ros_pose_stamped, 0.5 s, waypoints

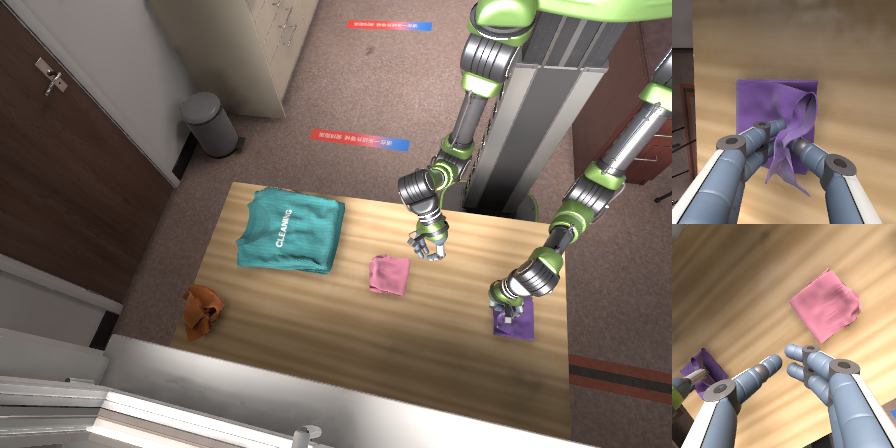R 507 -298 963, 26 0 -97, -55 -82 -15, 3, tips 0 -11 145, 12 9 146, -12 10 146. L 592 -40 828, 14 28 -95, 1 -96 -28, 0, tips 0 6 146, 12 -6 148, -12 -6 147. Base. Camera 943 -348 2022, -41 -20 -89, -22 97 -11
right_pose: {position: {x: 0.5075, y: -0.2984, z: 0.9627}, orientation: {x: -0.946, y: 0.297, z: -0.126, w: 0.039}}
right_gripper: {position: 0.0031}
right_thumb: {thumb_x: 0.0000, thumb_y: -0.0106, thumb_z: 0.1452}
right_index: {index_x: 0.0115, index_y: 0.0095, index_z: 0.1463}
right_middle: {middle_x: -0.0115, middle_y: 0.0097, middle_z: 0.1464}
left_pose: {position: {x: 0.5921, y: -0.0399, z: 0.8277}, orientation: {x: -0.987, y: 0.006, z: -0.069, w: 0.142}}
left_gripper: {position: 0.0000}
left_thumb: {thumb_x: 0.0000, thumb_y: 0.0059, thumb_z: 0.1462}
left_index: {index_x: 0.0115, index_y: -0.0060, index_z: 0.1481}
left_middle: {middle_x: -0.0115, middle_y: -0.0065, middle_z: 0.1474}
base: {forward: 0.0000, left: 0.0000, turn_left: 0.000}

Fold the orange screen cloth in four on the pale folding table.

right_pose: {position: {x: 0.5075, y: -0.2984, z: 0.9627}, orientation: {x: -0.947, y: 0.293, z: -0.125, w: 0.038}}
right_gripper: {position: 0.0032}
right_thumb: {thumb_x: 0.0000, thumb_y: -0.0109, thumb_z: 0.1453}
right_index: {index_x: 0.0115, index_y: 0.0098, index_z: 0.1463}
right_middle: {middle_x: -0.0115, middle_y: 0.0095, middle_z: 0.1459}
left_pose: {position: {x: 0.5922, y: -0.0400, z: 0.8277}, orientation: {x: -0.987, y: 0.006, z: -0.069, w: 0.142}}
left_gripper: {position: 0.0353}
left_thumb: {thumb_x: 0.0000, thumb_y: 0.0267, thumb_z: 0.1452}
left_index: {index_x: 0.0115, index_y: -0.0250, index_z: 0.1462}
left_middle: {middle_x: -0.0115, middle_y: -0.0252, middle_z: 0.1462}
base: {forward: -0.0002, left: 0.0007, turn_left: 0.000}
